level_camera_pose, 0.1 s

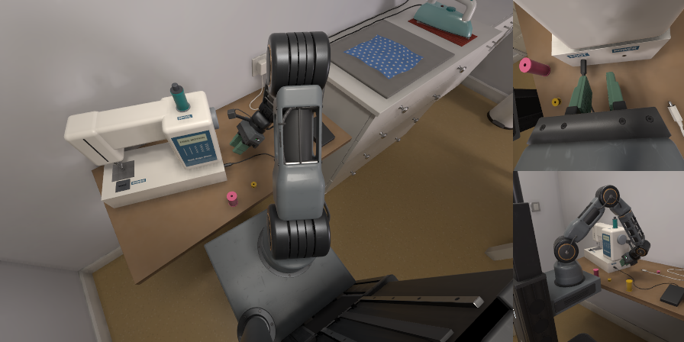R -72 626 470, -67 66 -34, -37 11 92, 26. Base. Camera 705, 0 86 51, 100 0 0
R482657367433566466463511592026 B500500500

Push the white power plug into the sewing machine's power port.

R485657377444571457455517588026
